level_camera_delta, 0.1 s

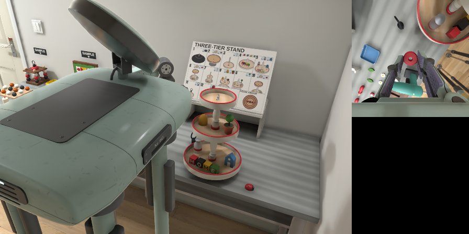R -2 634 1129, 16 99 1, 10 0 -100, 33. Base. Camera 816, 1 49 87, 100 -1 0

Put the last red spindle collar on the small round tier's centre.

R516449485499500499496
